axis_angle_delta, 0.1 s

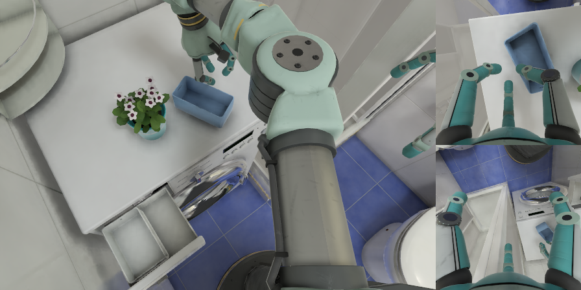R 452 24 1144, 0 0 -100, 0 100 0, 142, tips 0 -82 147, 71 41 147, -71 41 147. L 614 379 963, -1 -29 -96, -95 30 -8, 30, tips 0 24 147, 20 -11 147, -20 -11 147. Camera 201 323 1466, 40 4 -92, 16 -99 3

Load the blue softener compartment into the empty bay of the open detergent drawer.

right position: 0.0 0.0 0.0; rotation: 0.61 -0.78 -0.15 0.1
left position: -0.5 1.4 0.4; rotation: -0.44 0.48 -0.76 1.0; gripper: 4.8; thumb: 0.0 0.9 0.0; index: 0.8 -0.5 0.0; middle: -0.8 -0.5 0.0
